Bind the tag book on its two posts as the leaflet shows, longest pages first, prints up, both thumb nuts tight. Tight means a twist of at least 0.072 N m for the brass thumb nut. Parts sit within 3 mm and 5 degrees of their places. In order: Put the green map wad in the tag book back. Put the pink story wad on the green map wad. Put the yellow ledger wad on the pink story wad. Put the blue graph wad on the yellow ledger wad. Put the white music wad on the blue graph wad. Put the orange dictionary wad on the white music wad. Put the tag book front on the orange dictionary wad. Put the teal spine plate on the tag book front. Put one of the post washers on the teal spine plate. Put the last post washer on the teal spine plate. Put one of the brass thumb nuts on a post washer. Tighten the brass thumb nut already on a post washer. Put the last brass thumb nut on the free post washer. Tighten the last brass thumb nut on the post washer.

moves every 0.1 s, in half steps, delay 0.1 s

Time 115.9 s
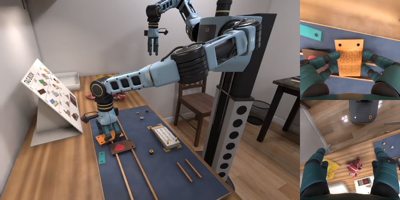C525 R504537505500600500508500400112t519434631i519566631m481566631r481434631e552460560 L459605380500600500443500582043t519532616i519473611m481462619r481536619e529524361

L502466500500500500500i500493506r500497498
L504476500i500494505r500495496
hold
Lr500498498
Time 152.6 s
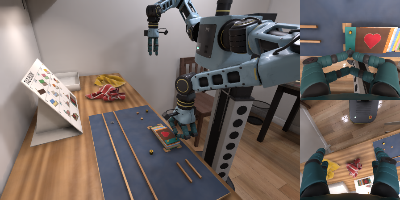C525 R505537505500600500508500400112t519434631i519566631m481566631r481434631e552459560 L532599374500600500457500590008t519512609i519488608m481494608r481506608e586511331

L502516500
L502516500
L502512500
hold
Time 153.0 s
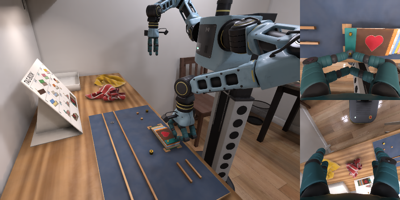C525 R505537505500600500508500400112t519434631i519566631m481566631r481434631e552459560 L532602374500600500457500590008t519512609i519488608m481494608r481506608e585512331

hold
hold
hold
Lt500497498i500504498m500503498r500497498
Lt500499500i500501500m500501500r500499500
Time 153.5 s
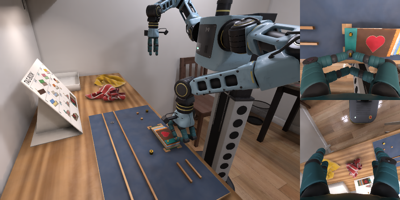C525 R505537505500600500508500400112t519434631i519566631m481566631r481434631e552459560 L532602374500600500457500590008t519512609i519488609m481494608r481506608e584512331

Lt500502500i500498500m500498500r500502500
Lt500504500i500496500m500496500r500504500
Lt500505500i500495500m500494500r500506500
Lt500502500i500497500m500493500r500508500
